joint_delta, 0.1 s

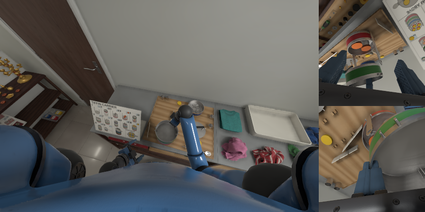R joints -18 -1 119 8 -108 -33, 423 -71 231, 13 19 -97, -82 58 0, 4. L joints 10 -59 144 31 -54 -85, 232 147 241, 59 -32 -74, 76 52 38, 94. Torso joints 827. Base. Camera 99 4 940, 55 4 -84, 7 -100 0

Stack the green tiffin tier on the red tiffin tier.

R508508464500527492496 L501500500501499499500 B500500500
